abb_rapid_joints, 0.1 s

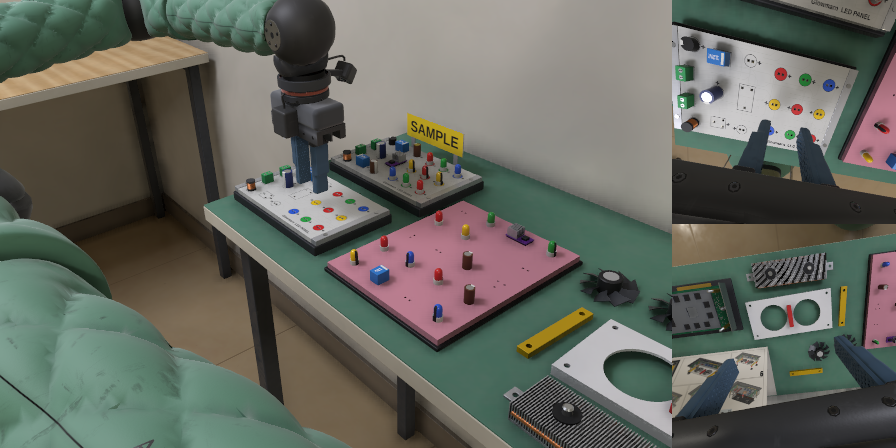R joints 61 87 -35 111 -82 115 -155, 560 -625 246, 0 0 -100, 0 100 0, 110. L joints 89 23 -85 120 91 -94 -89, 563 -82 58, 0 0 -100, -11 -99 0, 31. Torso joints 486. Base. Camera 47 -723 459, 57 65 -50, 73 -68 -5
T_ROB_R: MoveAbsJ [61.5,86.8,-35.1,111.2,-81.6,114.9,-154.5], vmax, fine, tool0;
T_ROB_R: g_MoveTo 110.0;
T_ROB_L: MoveAbsJ [88.7,23.1,-85.2,120.4,90.8,-94.0,-88.9], vmax, fine, tool0;
T_ROB_L: g_MoveTo 31.4;
Set_torso [486.3];
Set_base [0.0,0.0,0.0];

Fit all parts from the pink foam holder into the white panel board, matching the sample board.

T_ROB_R: MoveAbsJ [61.5,86.8,-35.0,111.3,-81.6,115.0,-154.4], vmax, fine, tool0;
T_ROB_L: MoveAbsJ [88.5,16.5,-85.2,117.8,90.4,-94.1,-84.9], vmax, fine, tool0;
